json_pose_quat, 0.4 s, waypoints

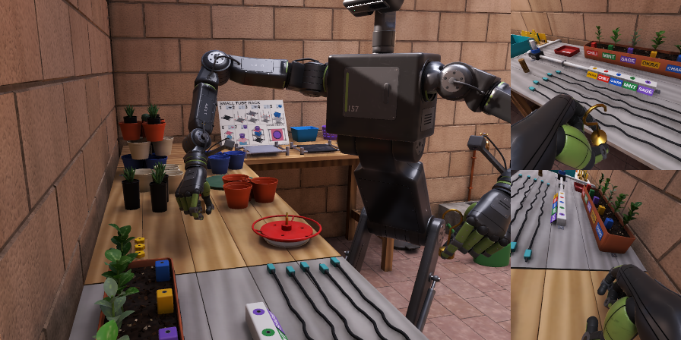R 519 -249 83, -8 26 -96, 93 37 3, 21, tips 16 21 106, 17 72 108, 6 44 74, -10 40 66, -21 39 60. L 481 341 142, 9 -55 -83, -99 -16 0, 10, tips 16 -29 124, 15 -63 125, 7 -45 63, -10 -43 56, -22 -42 51. Base. Camera 1281 528 469, -76 -61 -23, -62 78 0
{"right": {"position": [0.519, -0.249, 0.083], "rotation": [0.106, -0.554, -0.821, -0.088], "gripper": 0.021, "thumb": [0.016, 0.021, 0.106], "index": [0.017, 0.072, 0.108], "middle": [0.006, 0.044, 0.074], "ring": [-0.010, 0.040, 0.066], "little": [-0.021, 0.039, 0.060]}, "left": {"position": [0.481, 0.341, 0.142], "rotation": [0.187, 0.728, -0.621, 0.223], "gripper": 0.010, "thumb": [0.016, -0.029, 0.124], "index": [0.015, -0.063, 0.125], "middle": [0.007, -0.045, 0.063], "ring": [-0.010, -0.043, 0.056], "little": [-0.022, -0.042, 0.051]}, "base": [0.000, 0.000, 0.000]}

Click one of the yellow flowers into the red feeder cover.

{"right": {"position": [0.611, -0.375, 0.062], "rotation": [0.000, -0.635, -0.772, -0.024], "thumb": [0.016, 0.021, 0.107]}, "left": {"gripper": 0.000, "thumb": [0.017, -0.047, 0.118], "index": [0.018, -0.044, 0.118], "middle": [0.006, -0.045, 0.063], "ring": [-0.011, -0.043, 0.056], "little": [-0.021, -0.041, 0.051]}}
